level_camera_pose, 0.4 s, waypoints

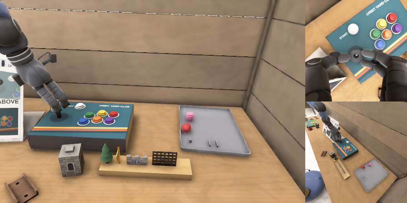R -312 338 593, 22 94 25, 76 0 -66, 30, tips 0 -28 158, 15 24 160, -15 24 160. Base. Camera 443, 1 47 88, 100 -3 0
R422585398522594525576500434030t500500500i500500500m500500500 B500500500

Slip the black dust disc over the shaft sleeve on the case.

R422588398524593528575500434015t500504498i500497499m500497499
